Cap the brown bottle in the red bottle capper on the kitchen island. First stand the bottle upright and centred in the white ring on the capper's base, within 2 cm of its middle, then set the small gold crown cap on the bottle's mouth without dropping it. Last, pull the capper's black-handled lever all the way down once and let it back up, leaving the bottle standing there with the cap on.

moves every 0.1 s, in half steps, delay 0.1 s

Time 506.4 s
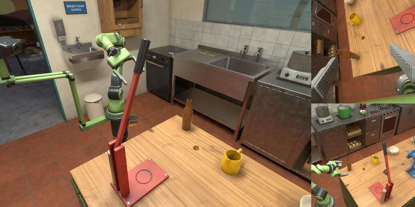C530 R475582456566563460429537440104

hold
R518510502496492499500
R543524508492480499500
R569538511488470498500
R583542513484464498500
R589546515482462498500
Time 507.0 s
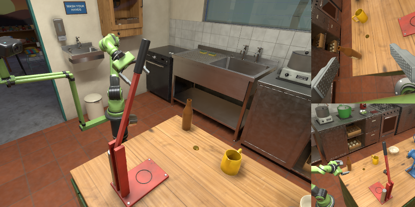C530 R485588458573560467440532427104

R589548517482460498500
R589548517482462498500
R589550517482460498500
R587548517482462498500
R587550517482460498500
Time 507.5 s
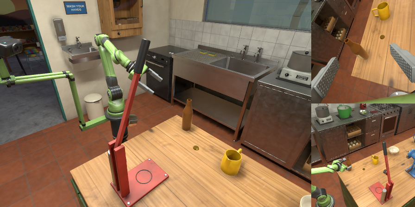C530 R506599461582555483466521408104

R587550517482460498500
R587550515482460498500
R587550515482460498500
R585548515482460498500
R581546516482462498500
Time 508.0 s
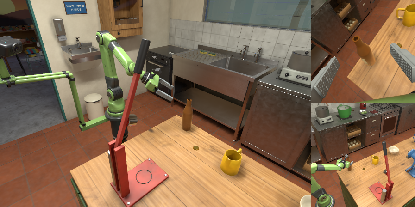C530 R526611465584554502497508400104

R573542515484466498500
R553532511488476498500
R528516504
R508504501498496498500
hold
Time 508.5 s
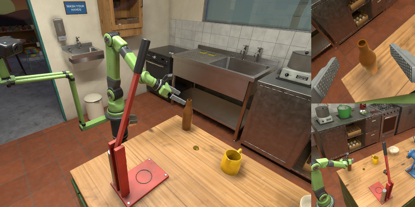C530 R536617467584553512514500401104

hold
hold
R522518503500500500484
R544534506500500500466
R559546510
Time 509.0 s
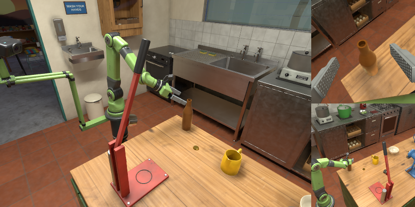C530 R540620468584553512514500401098

R559544510500500500460
R557542509500500500469
R552534507
R532522504
hold
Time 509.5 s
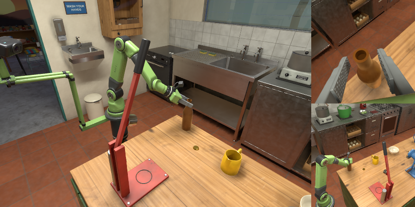C530 R552628470584553512515500401054

R502502500
R500500500500500500460
R500500500500500500460
R500500500500500500460
R500500500500500500466
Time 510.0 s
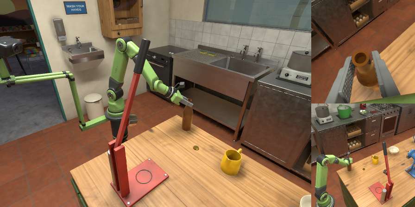C530 R552629470584553512514500401029

hold
hold
hold
hold
R495470489500510500500
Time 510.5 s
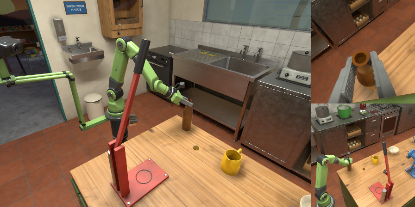C530 R553629470584553512514500401028

R487446474500520500500
R469440442500530498500
R449460413500534498500
R435482393500536498500
R430492388500534500500
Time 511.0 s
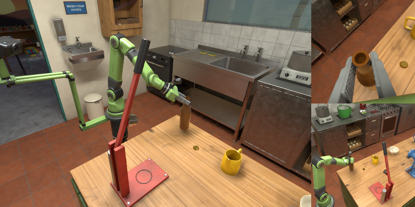C530 R544620455584553494493500400028

R430500386500534500500
R428502386500534500500
R430500388500534500500
R430500388500532500500
R430500388498532500500
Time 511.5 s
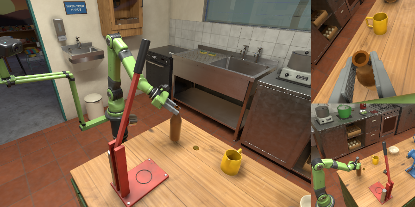C530 R528621430580554472467500406028

R428500388498534498500
R428500388500534500500
R426500388500534500500
R428500388500532500500
R426500388498534498500
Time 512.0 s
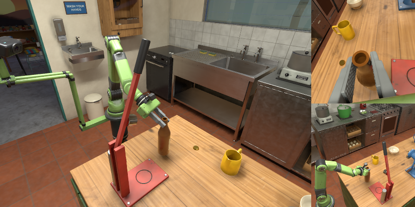C530 R511621404570554452443500418028

R425500390500534500500
R427500392500532500500
R435500405500528500500
R447500423498524500500
R468498454
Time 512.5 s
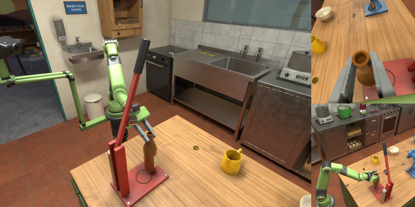C530 R495622381556553437426500433028

hold
hold
hold
hold
hold
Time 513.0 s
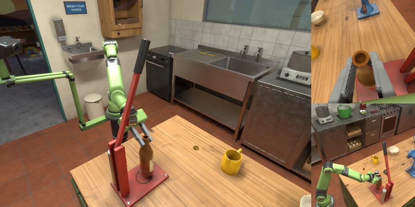C530 R493622378555553436424500435028

R491504491
R484508484
R480514481
R488514486
R493512493
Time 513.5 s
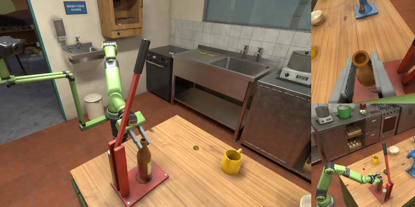C530 R490624375555553436424500435028

R496508498
hold
hold
hold
R502500500500500500526
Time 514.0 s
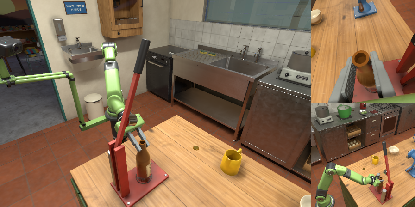C530 R490626375555553436424500435028

hold
hold
hold
hold
hold
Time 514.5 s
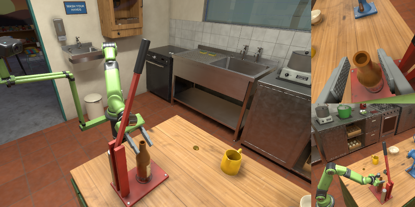C530 R490626375555553436424500435054

hold
hold
R478496527500494500500
R463492556500488500500
R471498583500478498500
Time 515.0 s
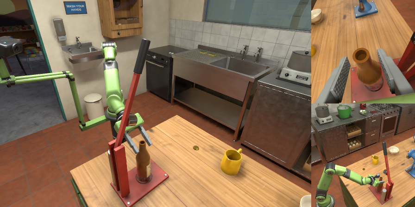C530 R487625380557553437426500433054

R504516593500474500500
R547536591500472500500
R581548579500472500500
R600556567502474500500
R605558564502474500500
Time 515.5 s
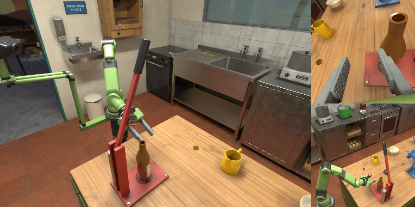C530 R498633398569553450442500419054

R605556560500474500500
R610556558500474500497
R610554554500474500500
R610554552500474498500
R610554552500474498500
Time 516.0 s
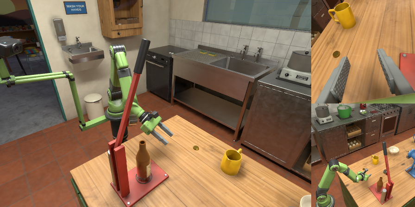C530 R523646412577553465459500409054

R608554552500474500500
R610554552500474500500
R607552550500476500497
R595546544500480498500
R576538536500482498500
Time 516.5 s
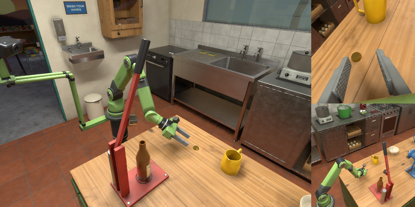C530 R548658423582553481478500403050

R546522520
hold
R504500501
hold
hold
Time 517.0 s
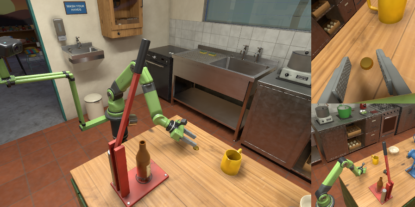C530 R554661426584553485482500402050

R512516498500500500495
R523534497500500500493
R527542495
R519536496
R510528497
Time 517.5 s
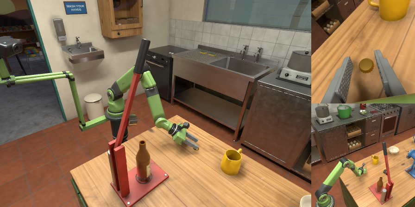C530 R558667425584553485482500402043

R504526501
R502516500
hold
hold
R500500500500500502460
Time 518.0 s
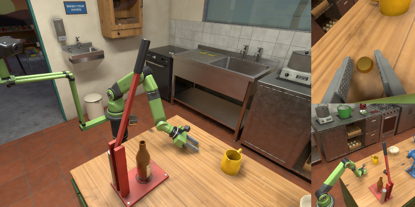C530 R559670425584553485482500402043

R500500500500500502460
R500500500500500500490
R500500500500500500464
hold
hold
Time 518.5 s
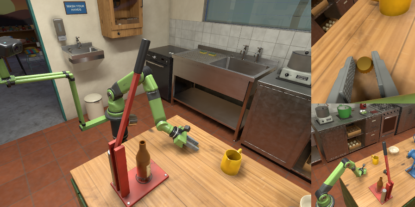C530 R558671425583553485482500402032

hold
hold
hold
hold
R497470496500506498500
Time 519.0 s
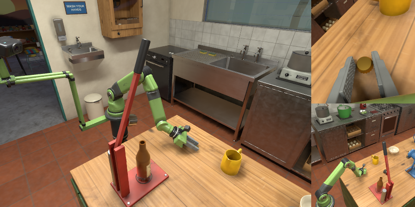C530 R558670425583553485482500402032

R489440491500512500500
R470416480500518500500
R449414471500520500500
R428418461500522500500
R417422455500522500500
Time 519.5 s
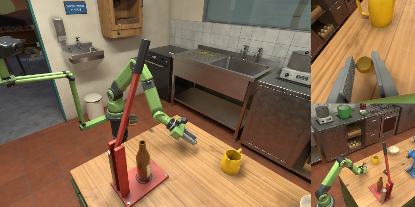C530 R550654420581553474470500405032

R411426452500524500500
R411428452500522500500
R411426452500522500500
R409426452500522500500
R411426452500524500500
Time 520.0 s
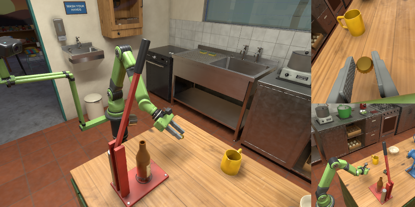C530 R529636410575553460453500412032

R409428452500524500500
R410430450500524500500
R406434448500522502500
R404440443500524502500
R403448439500524500500
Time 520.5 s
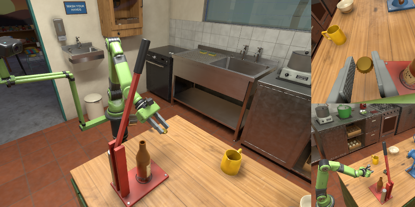C530 R508620398566553447438500422032

R400460433500524500500
R402470431500522500500
R413480439500520500500
R430488449500518500500
R458496468
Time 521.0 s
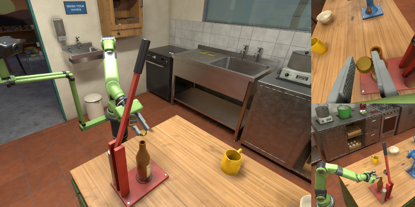C530 R486614384557553437425500433032

R482500486
hold
hold
hold
hold
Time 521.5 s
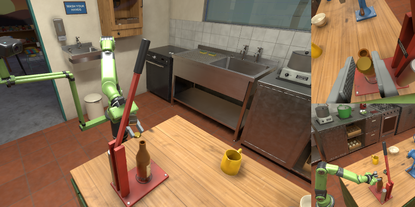C530 R484614382555553436424500435032

R511502489
R521504476
R528506467
R528508469
R521510480
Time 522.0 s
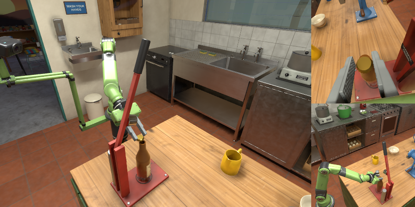C530 R488615377555553436424500435032

R509514489
hold
hold
hold
R500508500
